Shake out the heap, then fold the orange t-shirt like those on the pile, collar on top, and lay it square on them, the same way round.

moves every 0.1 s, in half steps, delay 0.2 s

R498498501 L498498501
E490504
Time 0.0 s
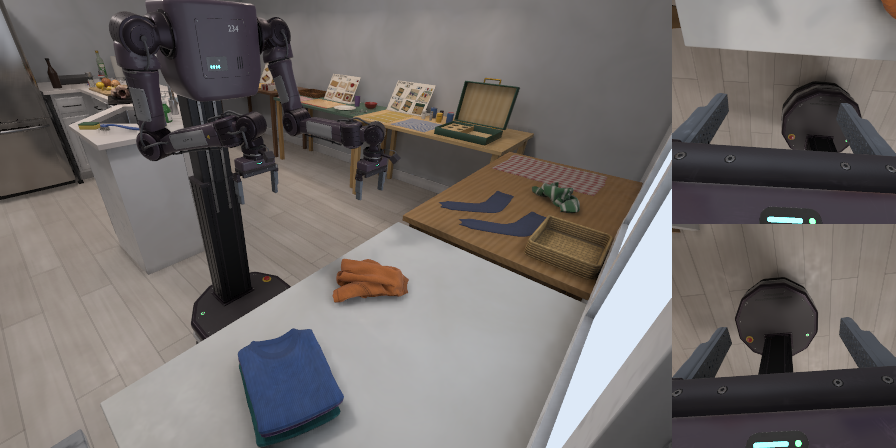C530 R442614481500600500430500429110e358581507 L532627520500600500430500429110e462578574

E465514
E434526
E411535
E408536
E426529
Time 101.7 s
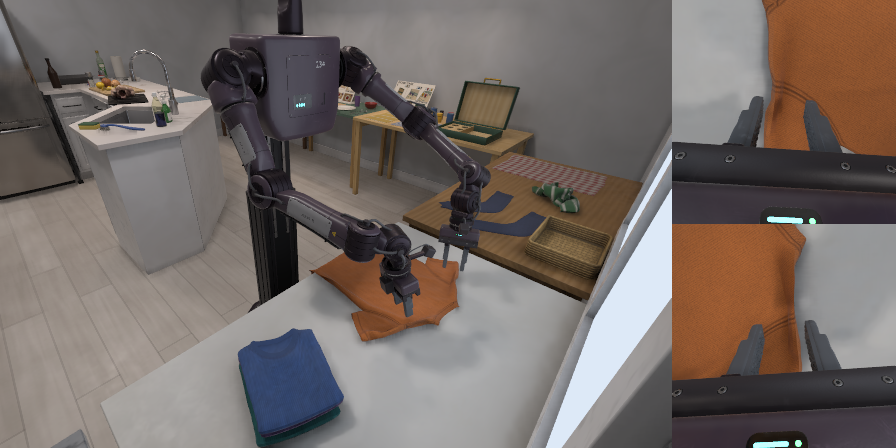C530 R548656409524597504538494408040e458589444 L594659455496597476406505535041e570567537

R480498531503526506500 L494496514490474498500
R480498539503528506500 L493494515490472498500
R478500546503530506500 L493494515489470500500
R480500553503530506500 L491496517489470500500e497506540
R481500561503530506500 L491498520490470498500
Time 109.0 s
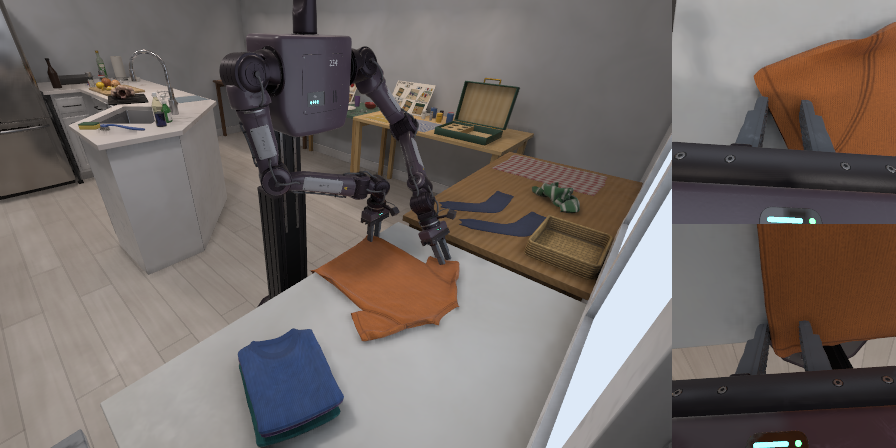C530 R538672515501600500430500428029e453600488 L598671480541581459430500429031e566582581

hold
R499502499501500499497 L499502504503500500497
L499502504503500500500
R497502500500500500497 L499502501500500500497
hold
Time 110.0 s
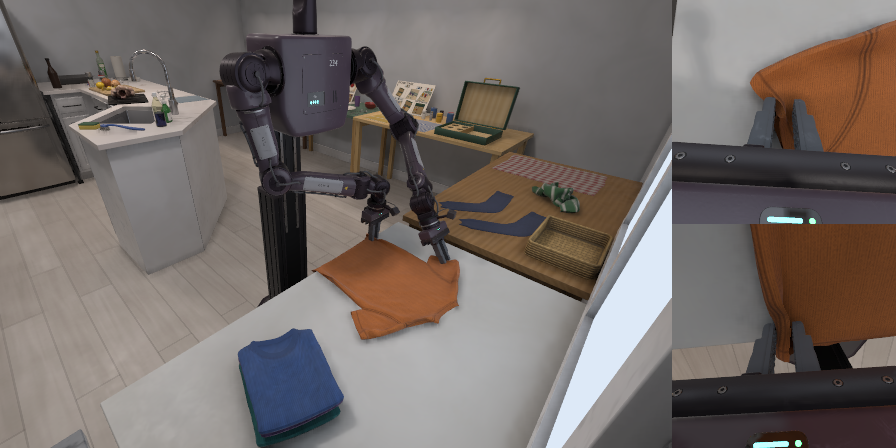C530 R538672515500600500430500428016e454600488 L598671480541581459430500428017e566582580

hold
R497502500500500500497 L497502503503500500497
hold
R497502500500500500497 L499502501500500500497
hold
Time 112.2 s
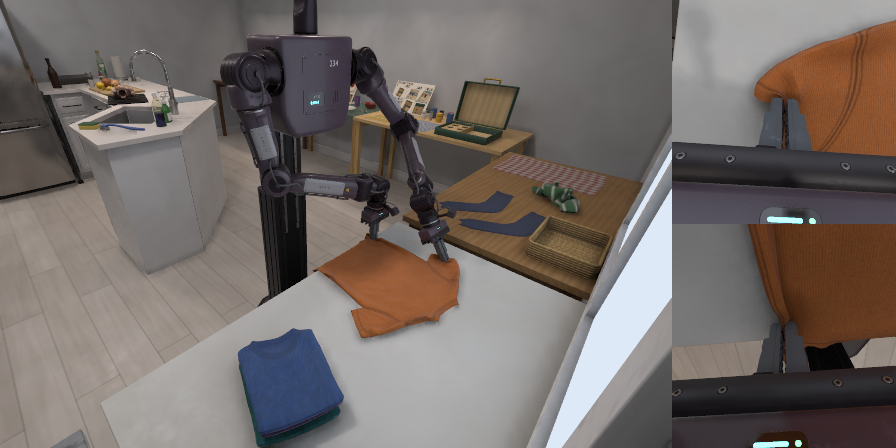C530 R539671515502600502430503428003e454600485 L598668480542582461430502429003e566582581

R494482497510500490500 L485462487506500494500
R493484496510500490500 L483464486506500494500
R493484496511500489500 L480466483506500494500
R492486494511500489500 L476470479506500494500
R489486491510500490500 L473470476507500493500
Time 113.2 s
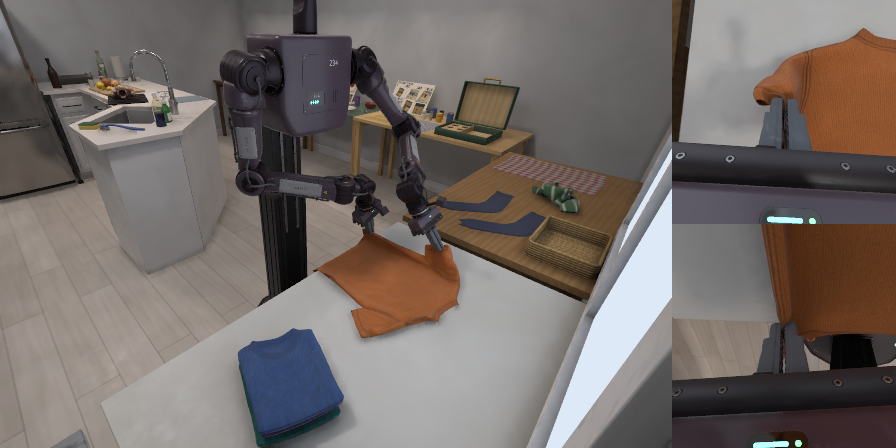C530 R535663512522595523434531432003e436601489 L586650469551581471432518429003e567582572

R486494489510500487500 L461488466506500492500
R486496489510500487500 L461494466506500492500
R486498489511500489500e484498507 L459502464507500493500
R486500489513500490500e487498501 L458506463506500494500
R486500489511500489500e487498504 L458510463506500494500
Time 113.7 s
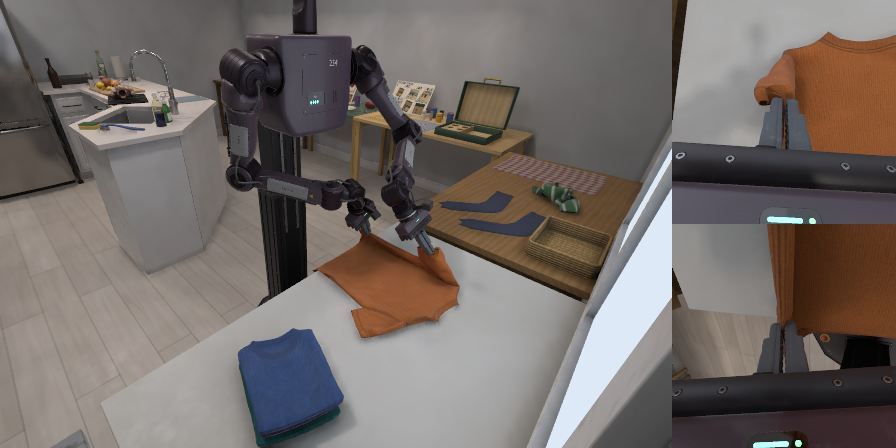C530 R531661509532589533438546436003e428600494 L575647459557579476433527431003e566584559

R486500491511500489500 L461512466507500493500
R487502493511500489500 L464514468507500493500
R490502493511500489500 L466516471506500494500
R490504493511500489500 L472518477506500494500
R492504494511500489500 L479522481506500494500
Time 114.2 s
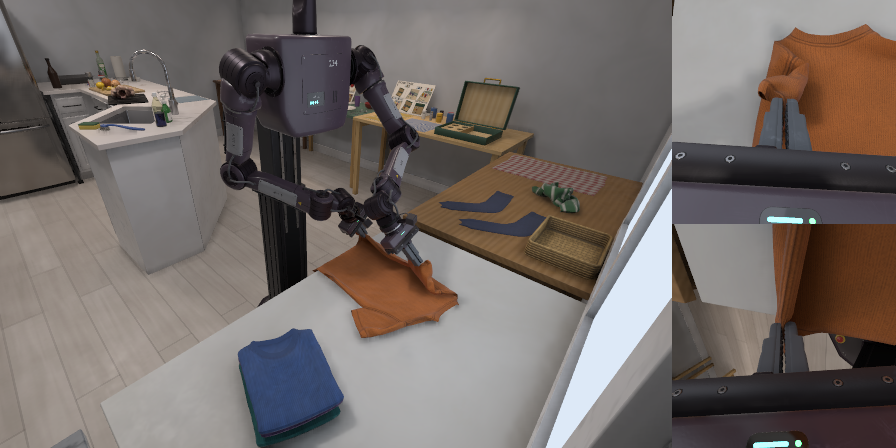C530 R528661505541581542444559442003e424599496 L565651449561577481435535433003e561585543

R493506496511500489500 L482526484506502494500
R494508497511500489500 L482530487506502494500
R496512499510500490500 L485534490506500494500
R497512497510500490500 L489536491506500494500
R496512499510500490500 L490536493504500496500
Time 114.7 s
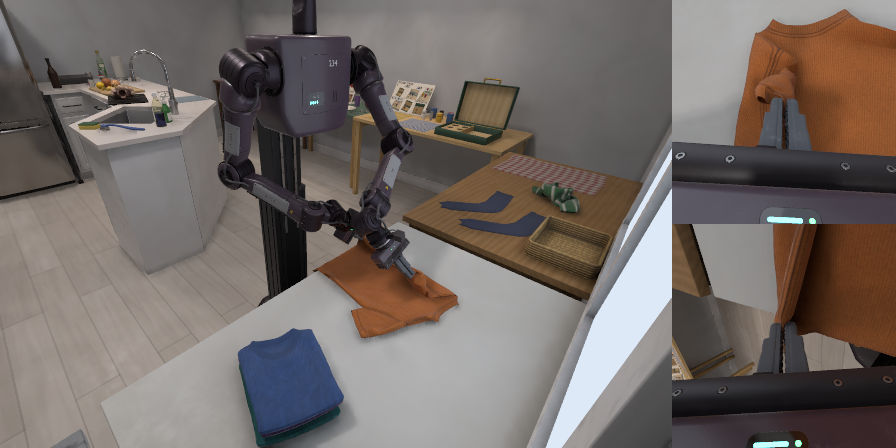C530 R526663504549571551451571449003e422599495 L559659444566574485437543435003e553585532

R496510499507500493500 L493528496503500497500
L496514501
hold
L500498503
hold
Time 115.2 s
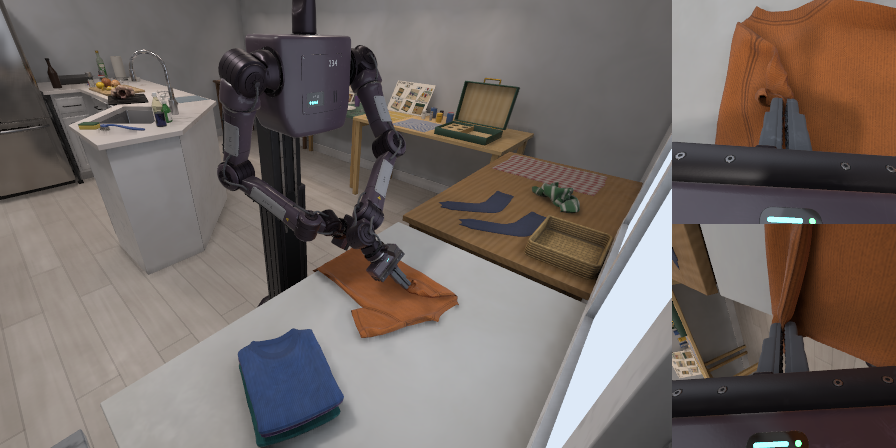C530 R526666503553564555455577454003e422599494 L557666442568572487439547437003e545585525

hold
hold
R500500503
R501500504 L501500501
hold
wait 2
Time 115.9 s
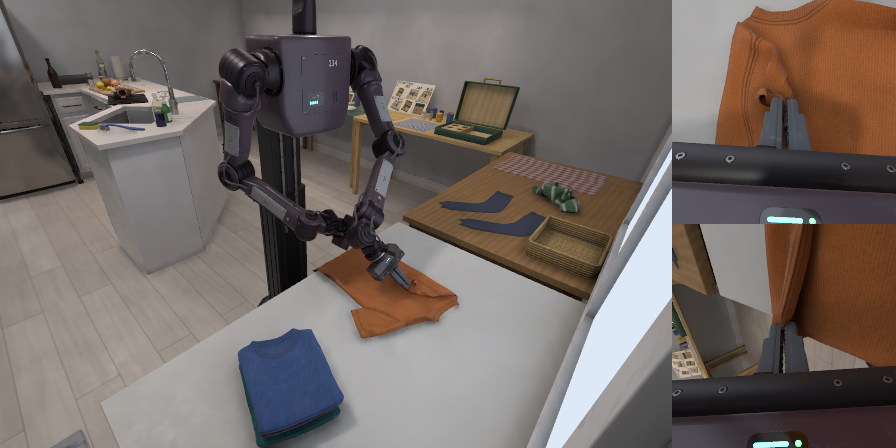C530 R526666503553564555455577454003e422599494 L558666442568572487438547437003e545585525

R496500496501500499500
R490500490503500497500
R486498489
R487498487501500499500
R489500489503500497500
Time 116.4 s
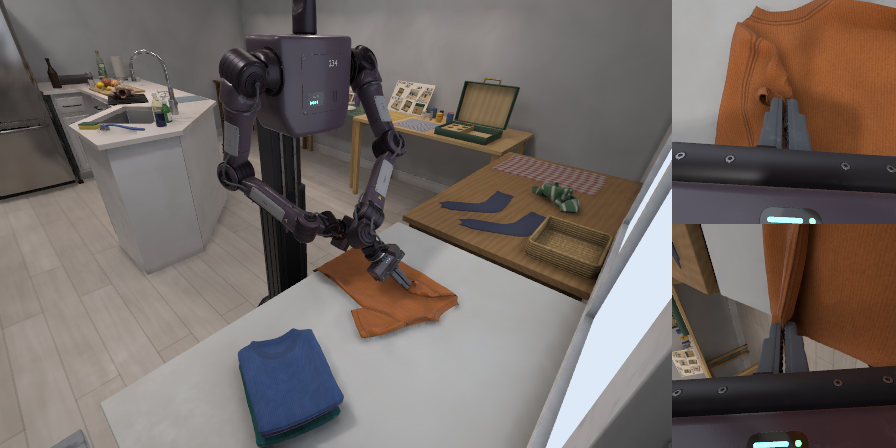C530 R525666502554563556456577455003e422599493 L558666442568572487438547437003e545585525

R490500493
R494498497
R497498500
hold
hold
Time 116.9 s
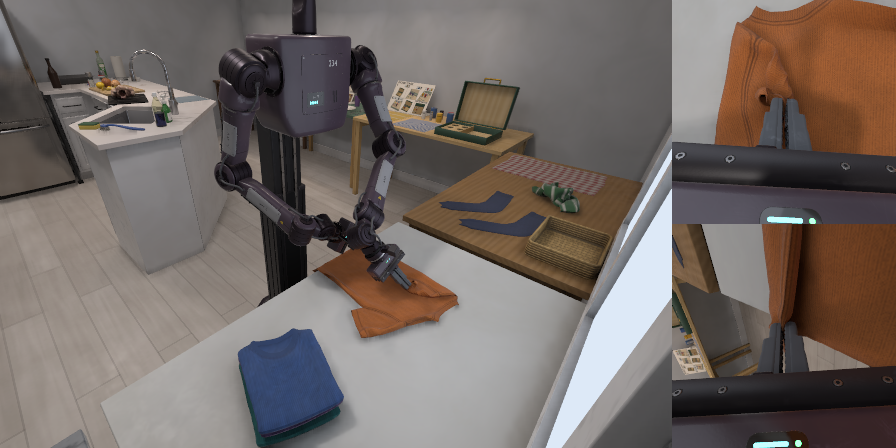C530 R522666499555562556457579456003e421599491 L558666442568572487438547437003e545585525

hold
hold
R500500503500500500525 L500498503500500500537
hold
hold
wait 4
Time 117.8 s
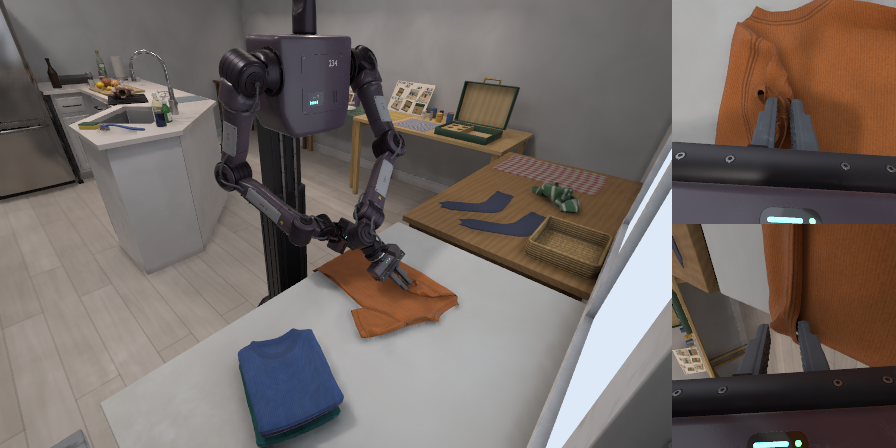C530 R522666499555562557457579456028e421599491 L558666442568572487438547437020e545585525

hold
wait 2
R494498497 L500486503493500507500
R492498491 L501472501486500514500
R489498491 L507472504483500517500
R489496491 L510478504480500520500
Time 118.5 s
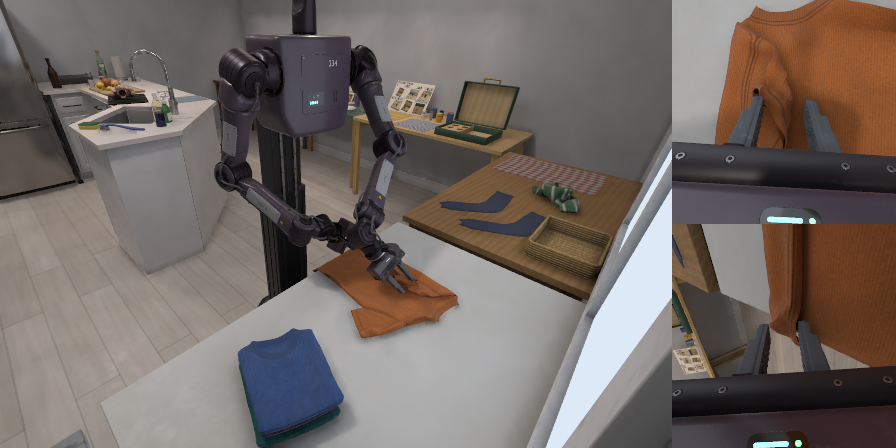C530 R522666499555562557457579456028e420599491 L557666442567573487438546436040e547585527

R489496491 L515488507479500521500e533504551
R489498491 L521496513477500520500
R490498493 L528502520477500522500
R492496494 L534502523476500524500
R490496493 L531500520473500524500
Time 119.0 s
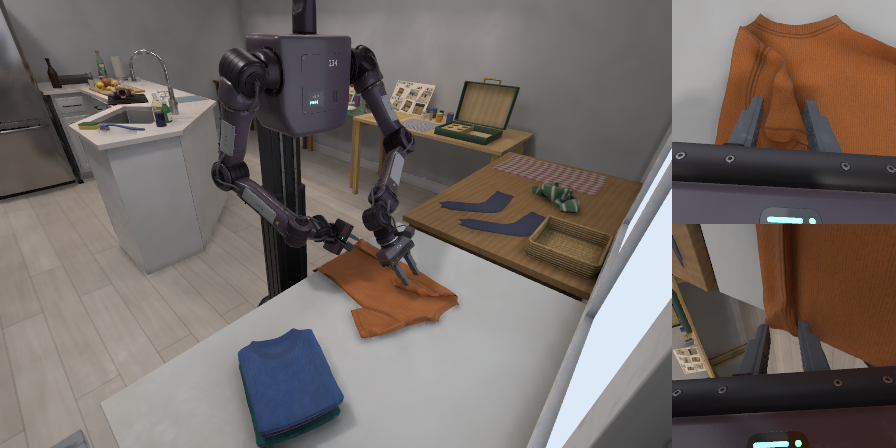C530 R519665496555562556457579456028e419598490 L561661443552580471431519430040e557586541

R490494490 L522504512474500522500
R487482484494500503500 L511514503479500521500
R482470479490500507500 L500524497483500517500
R482466476487502510500 L493520490490500510500
R482466476487504510500 L483508480496500504500
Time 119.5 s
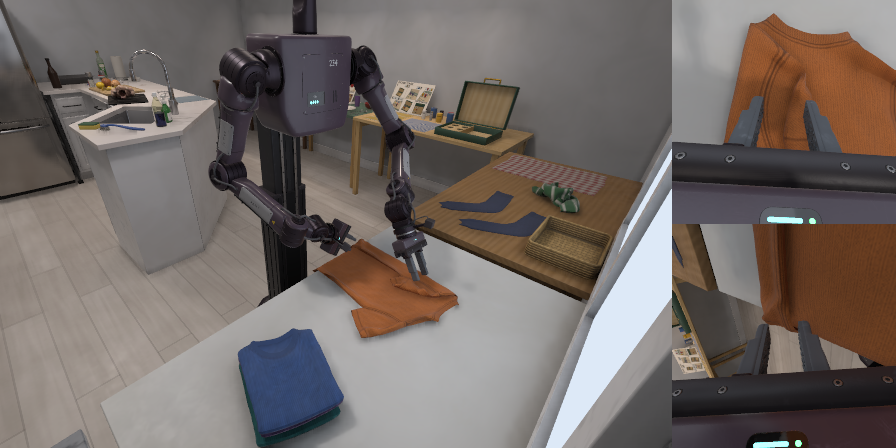C530 R517664493555562556456578456028e416598489 L568662447535581454431489429040e560589558

R482468476486504508500 L472500469
R482468473486504508500 L464500460e486502457
R479472470484504510500 L465498461
R479476467483504508500e483494480 L468498464501500499500
R478480466483502508500e478490466 L471496467
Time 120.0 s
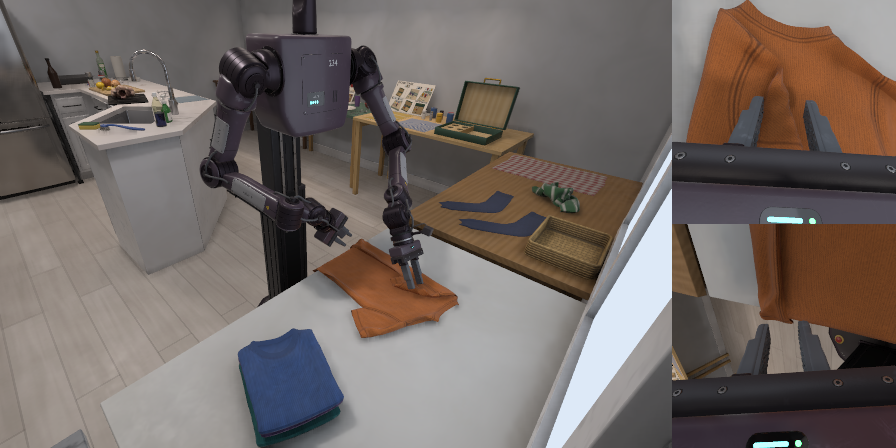C530 R511654485550575545448567447028e410596488 L563666440529580448432480430040e556590553

R475482466486502508500e481488463 L472496471501500496500
R476484464486502508500e481488460 L473496476
R478484466486502508500e479486453 L479492479503500497500
R478486469487504507500e483488463 L483486486504500496500
R478486471487502507500e486490477 L482480490504500496500
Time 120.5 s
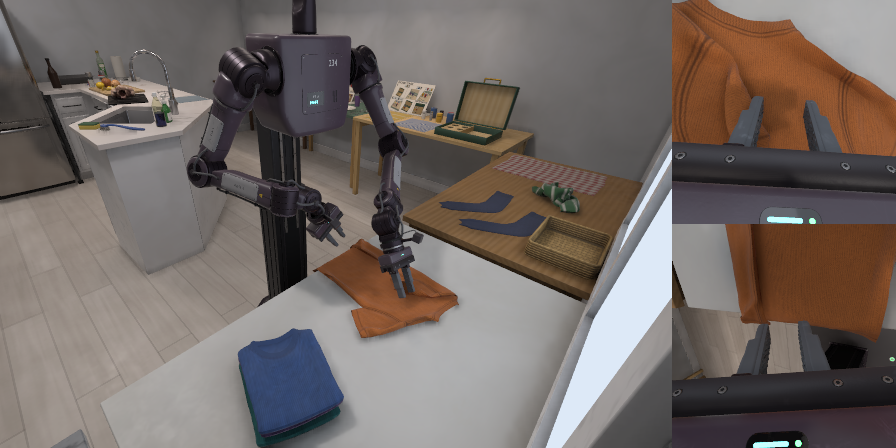C530 R505649475544584531441553439028e404593480 L555665430531580449431482429040e551590542

R478486474489502506500e485486470 L482474496504500496500
R481488474489502506500e482482459 L482466496503500497500
R482490476489502506500e486486469 L483464500503500497500
R483490477490502504500 L484460501504500496500
R483490480491502503500 L489462506
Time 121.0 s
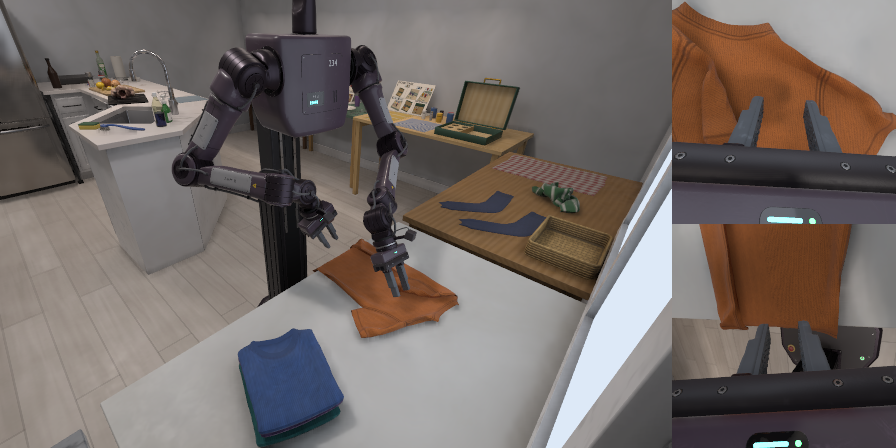C530 R499645466539590520437542435028e399588470 L550659427534581453431488429040e550589538

R485492484491500503500 L490464507503500497500
R492496491494500503500 L494478506
R499498499
hold
hold
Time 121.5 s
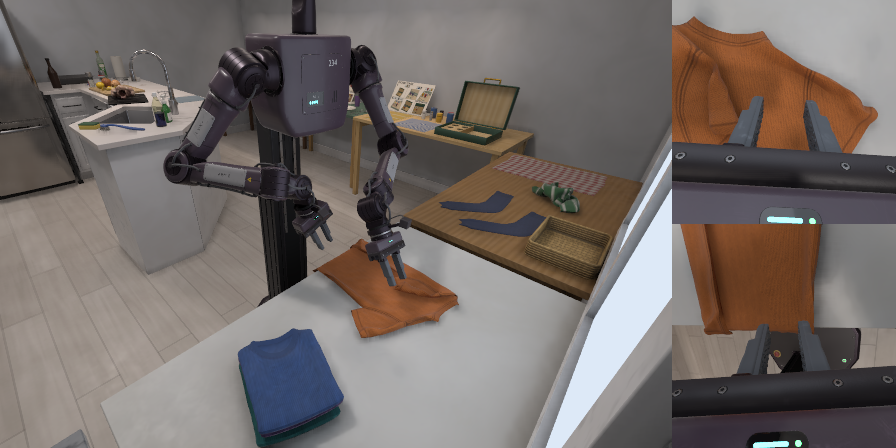C530 R495643461536592512435535433028e396586468 L546650428536582455431492429040e551589538

R486498474493502501514 L501494530503500503500
R474498447487502501500 L502490557507500504500
R471500436484502501500 L499490568508502506500
R473500429482502501500 L495492569510502507500
R480498428479502501500 L489494569510500507500
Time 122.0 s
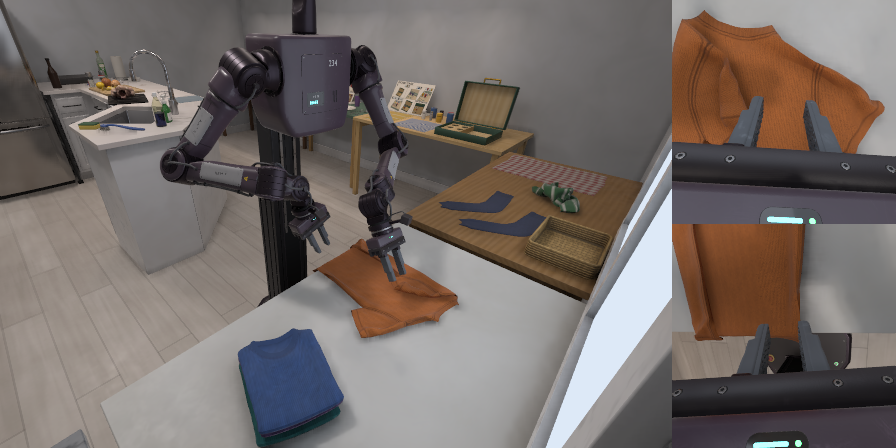C530 R492643454536593508434531432028e394584466 L547649433535584457431492428040e552590543

R488500431479504501500 L481494566510500507500
R502500436479504501500 L468496565513500507500
R515500444479504501500 L457500562515500510500
R532502444480502497500 L444502557517500512500
R542508445482502496500 L431504556518500513500
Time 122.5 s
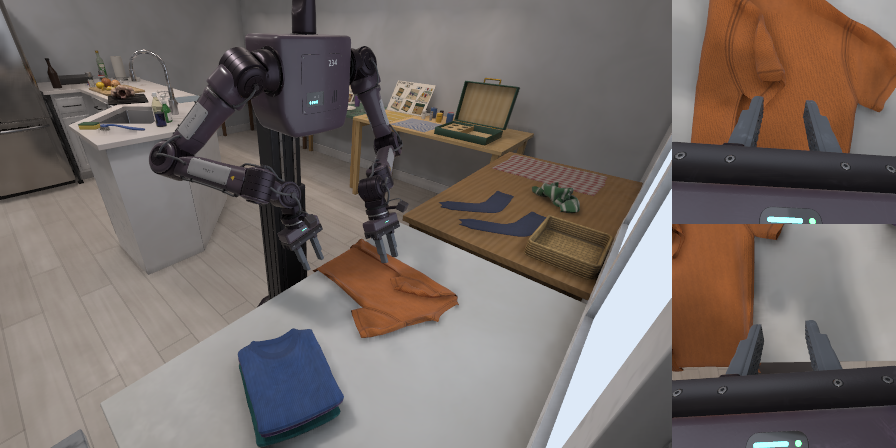C530 R487643436534593491432518429042e390579464 L543648450529589465430494429040e548595558

R547514445482502496500 L426508553520500514500
R549516447482502496500 L424508549520500514500
R546516455483502494500 L427508540518502513500
R540516467486500494500 L432510530517502512500
R536518479489500494500 L432514516514500511500
